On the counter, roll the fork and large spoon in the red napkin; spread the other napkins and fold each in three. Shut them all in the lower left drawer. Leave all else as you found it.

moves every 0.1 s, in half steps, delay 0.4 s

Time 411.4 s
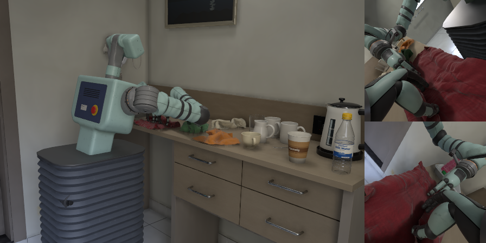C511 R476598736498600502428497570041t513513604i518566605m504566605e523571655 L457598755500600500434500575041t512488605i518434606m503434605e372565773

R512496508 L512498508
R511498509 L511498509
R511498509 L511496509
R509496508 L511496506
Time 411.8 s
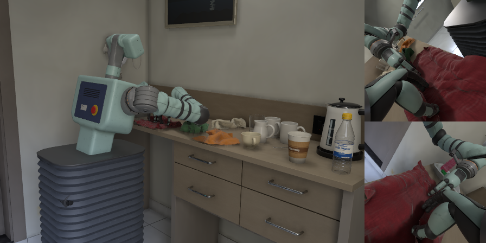C511 R479598738498600502428497570041t513513604i518566605m504566605e523570656 L459598757500600500434500575041t512488605i518434606m503434605e375565773

R507496505 L508496503
R506496500
hold
hold
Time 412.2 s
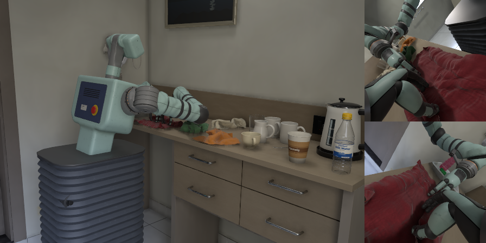C511 R481598741498600502428497570041t513513604i518566605m504566605e522570657 L462598759500600500434500575041t512488605i518434606m503434605e377566773

hold
R496496495 L496496495
R492494491 L492494491
R486490483 L485490486
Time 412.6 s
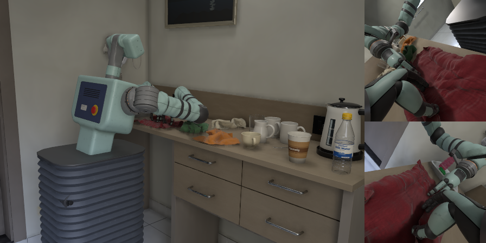C511 R482598741498600502428497570041t513513604i518566605m504566605e522570657 L463598760500600500434500575041t512488605i518434606m503434605e378566773

R482486479 L478486484
R479484479500502500500 L476484484
R479484479500504500500e502502496 L473484487500498500500
R480484477500504500500 L471484488500496500500
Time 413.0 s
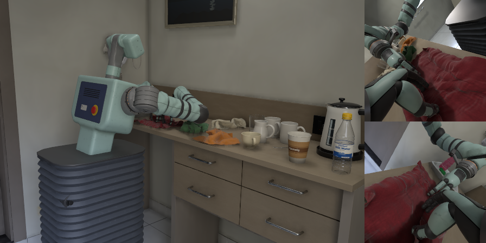C511 R480597740498600502428497570041t513513604i518566605m504566605e522569657 L461597759500600501434500575041t512488605i518434606m503434605e376565773

R480484477498504501500 L471484491498496501500
R482484479498504501500 L471484491498494501500
R482484479500504500500 L471484491500494500500
R480486477500504500500 L471484491500496500500
